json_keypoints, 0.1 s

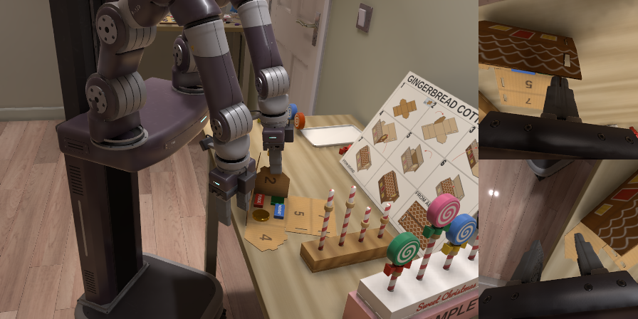R 368 -224 77, 3 13 -99, 31 94 14, 50. L 398 -21 88, 13 4 -99, -23 97 1, 1. Base. Camera 633 -950 633, -30 82 -48, 93 37 6
{"right": {"points": [364.2, -240.2, 195.4, 356.9, -256.7, 71.8, 378.4, -191.3, 81.4]}, "left": {"points": [381.8, -26.3, 206.4, 395.1, -11.0, 87.6, 400.0, -31.4, 87.4]}, "base": [0.0, 0.0, 0.000]}

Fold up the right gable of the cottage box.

{"right": {"points": [389.4, -239.7, 185.6, 390.4, -266.1, 61.3, 397.4, -183.5, 71.9]}, "left": {"points": [382.2, -26.3, 206.2, 395.6, -11.2, 87.5, 400.4, -31.2, 87.2]}, "base": [-0.1, -0.1, 0.000]}
